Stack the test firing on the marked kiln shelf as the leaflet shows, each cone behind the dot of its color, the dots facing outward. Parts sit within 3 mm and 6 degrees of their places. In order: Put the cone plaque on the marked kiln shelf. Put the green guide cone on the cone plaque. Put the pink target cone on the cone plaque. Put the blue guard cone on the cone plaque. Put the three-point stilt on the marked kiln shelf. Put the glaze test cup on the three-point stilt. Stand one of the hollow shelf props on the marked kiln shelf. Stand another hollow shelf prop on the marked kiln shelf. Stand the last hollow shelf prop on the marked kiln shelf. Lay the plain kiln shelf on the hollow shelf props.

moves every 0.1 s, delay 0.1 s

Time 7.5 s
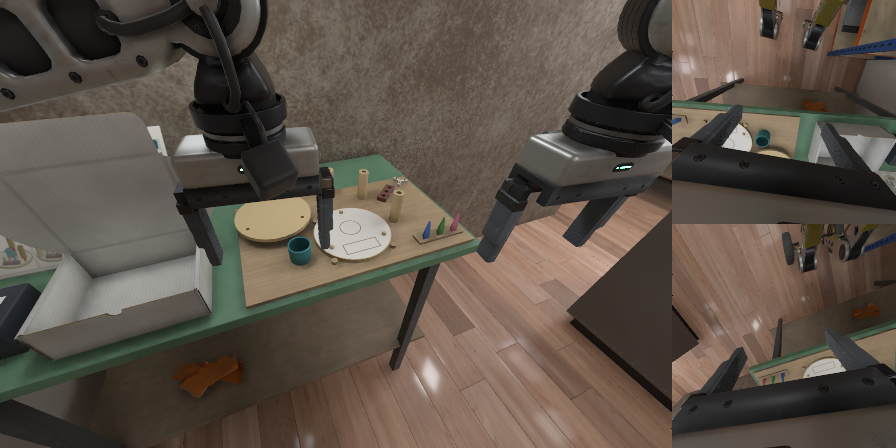C540 R556554302500600500402500478110e618504265 L481554300500600500402500478110e412513282

hold
B500500498
B501500492
B503500484
B504500476
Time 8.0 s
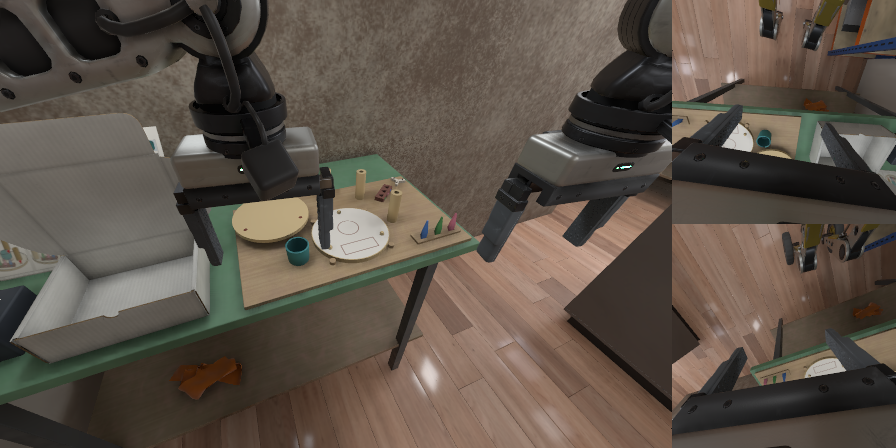C540 R556554302500600500402500478110e618504265 L481554300500600500402500478110e412513282

B505500469
B506500461
R501500499 L501500500 B507500454
B508499447
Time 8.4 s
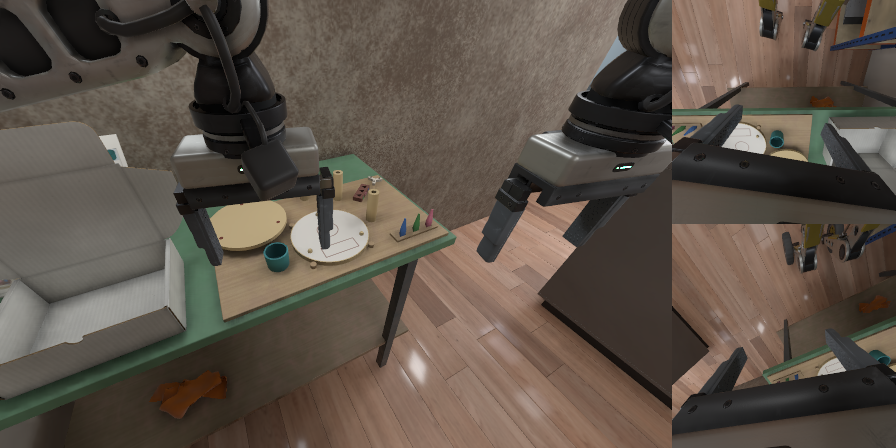C540 R556554302500600500402500478110e618504265 L481554300500600500402500478110e413513282

B509499441
B510499436
B511500431
B512500426
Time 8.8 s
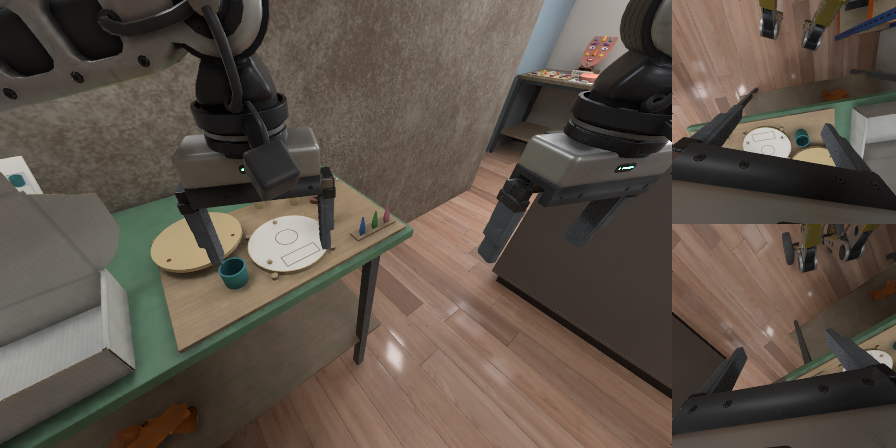C540 R557554302500600500402500478110e618505265 L481554300500600500402500478110e413513282

B512499423
B512499420
R501500500 L501500500 B513499418
B513499416
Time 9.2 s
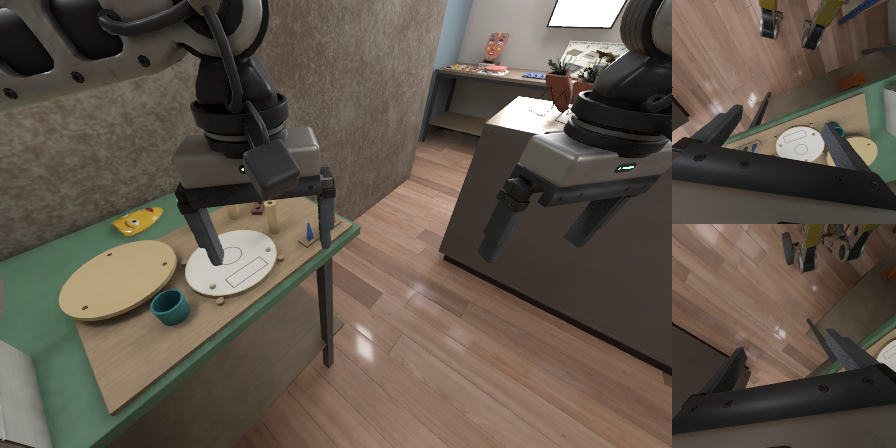C540 R557554302500600500402500478110e618505265 L481554300500600500402500478110e413513282

B513499415
B513499415
B513499417
B513499418
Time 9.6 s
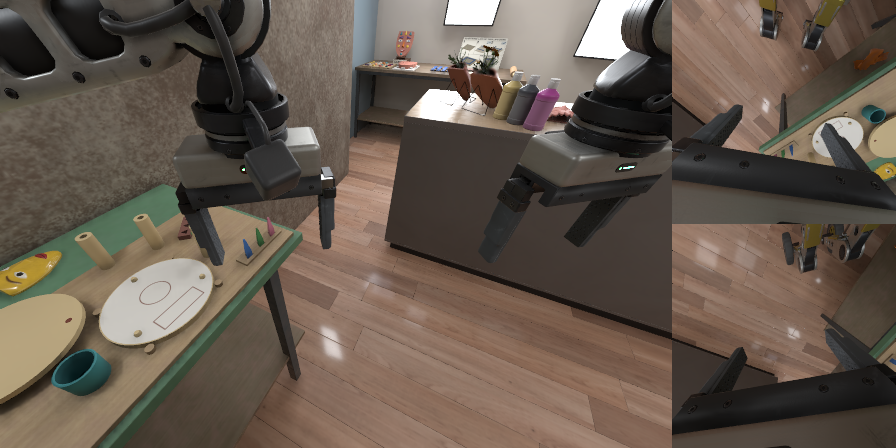C540 R557554302500600500402500478110e619505265 L481554300500600500402500478110e413513282

B513499420
B512499424
B511499428
B510499432
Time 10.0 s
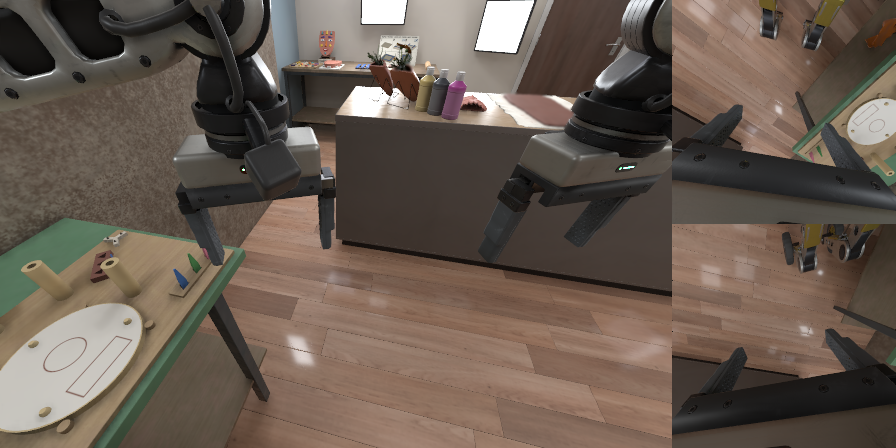C540 R557554302500600500402500478110e619505265 L481554300500600500402500478110e413513282

B510500437
B509500443
R499500500 L499500500 B508500449
B507499456
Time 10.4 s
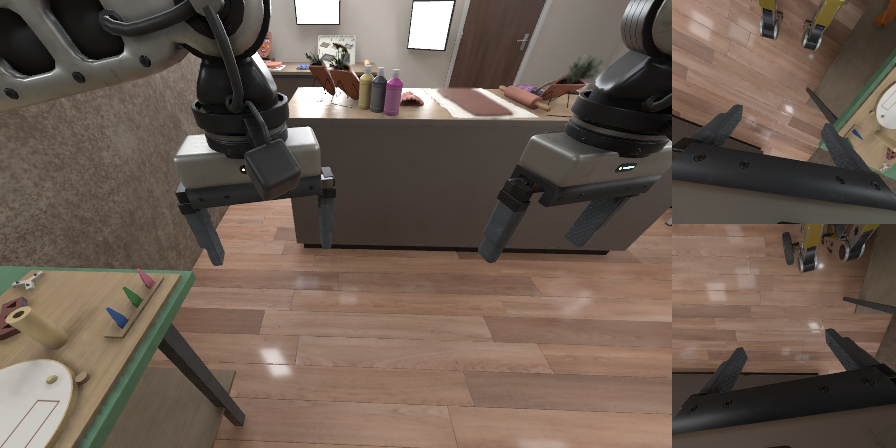C540 R557554302500600500402500478110e619505265 L481554300500600500402500478110e413513282

B506500463
B505500470
B503500478
B502500486
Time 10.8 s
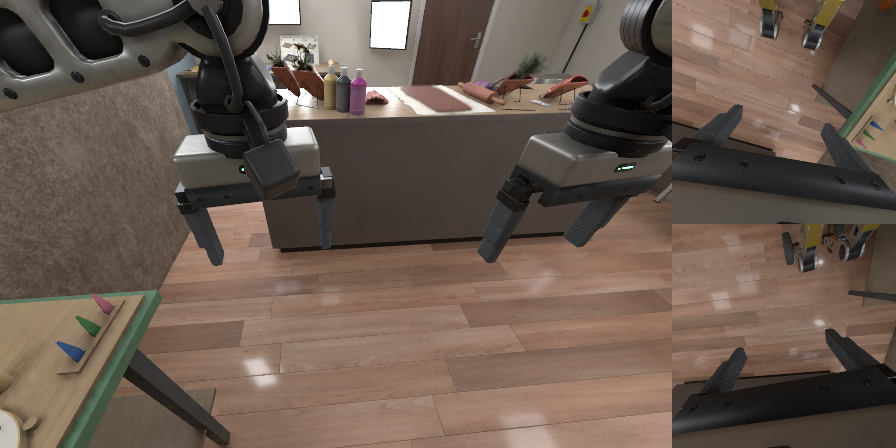C540 R557554302500600500402500478110e618505265 L481554300500600500402500478110e413513282

R499500501 L499500500
R499500501 B507500499
L499500500 B518500500
B532500500
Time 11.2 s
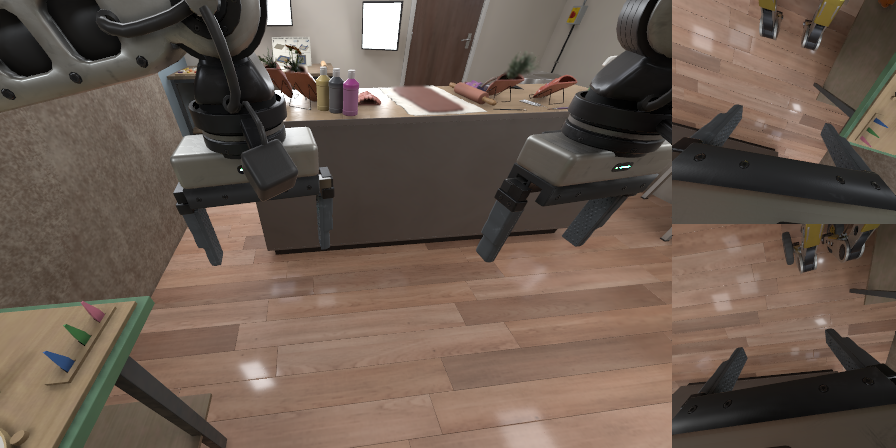C540 R556554303500600501402500478110e618504266 L481554300500600500402500478110e412514282

B544500500
B553500500
B559500499
B563500499
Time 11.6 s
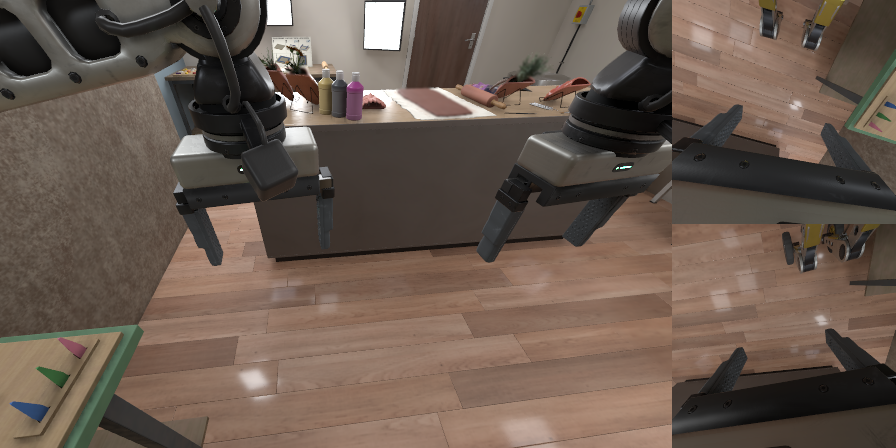C540 R556554302500600500402500478110e619504262 L481554300500600500402500478110e413513279

B562500499
B558500500
B551500500
B541500500
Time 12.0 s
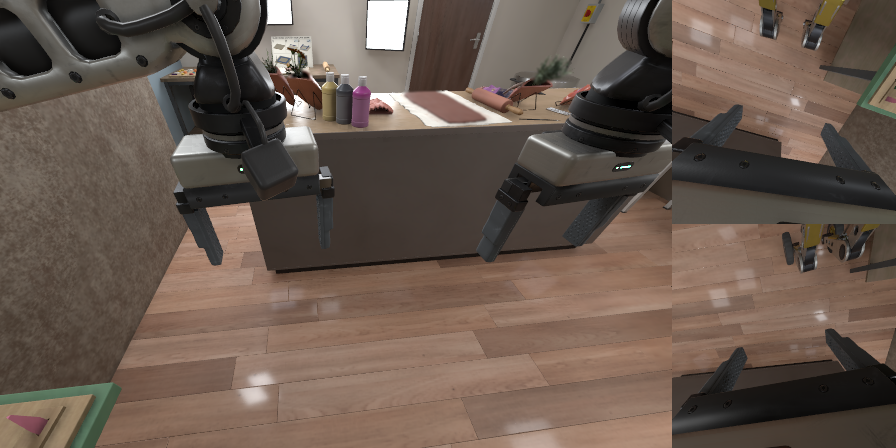C540 R556554302500600500402500478110e618504265 L481554300500600500402500478110e412513281

B529500500
B516500500
B504500501
B499500505
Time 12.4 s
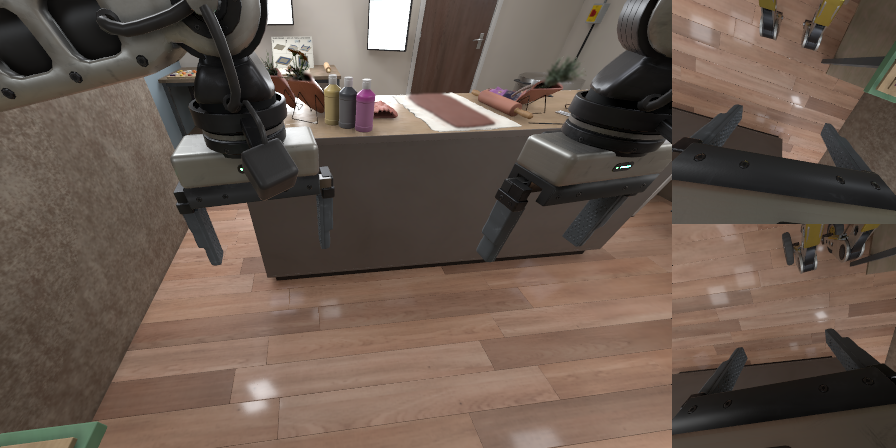C540 R556554302500600500402500478110e618504265 L481554300500600500402500478110e412513281

B499500511
B500500516
B500500522
B501500528
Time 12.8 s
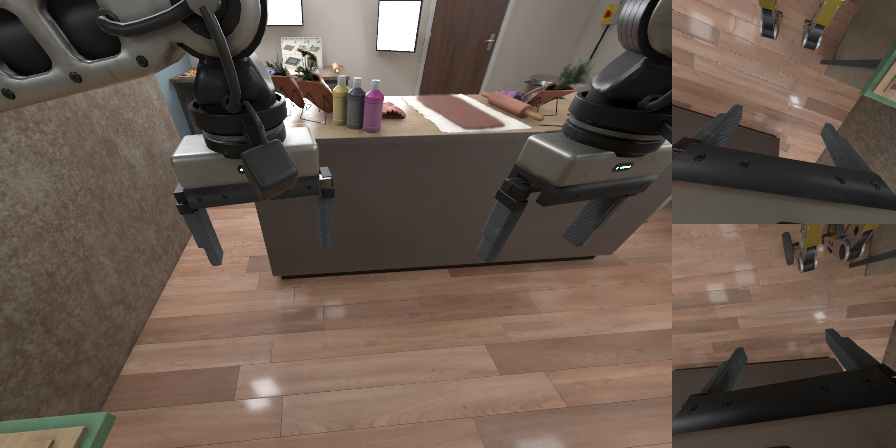C540 R556554302500600500402500478110e618504265 L481554300500600500402500478110e412513281

B501500533
R499500501 L499500500 B500500538
B500500544
B500500549
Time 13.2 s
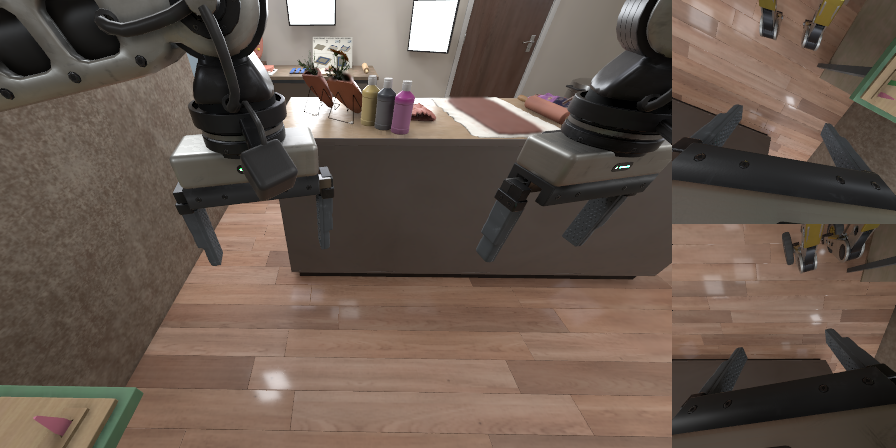C540 R556554303500600500402500478110e618504266 L480554300500600500402500478110e412513282

B500500553
B500500557
B500500562
B500500566
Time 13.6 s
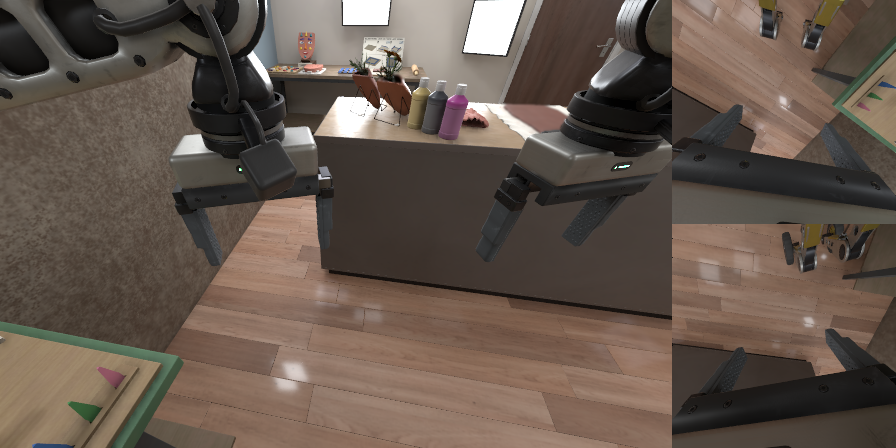C540 R556554303500600500402500478110e618504265 L480554300500600500402500478110e412513281

R499500500 B500500569
B500500572
B500500576
B500500579
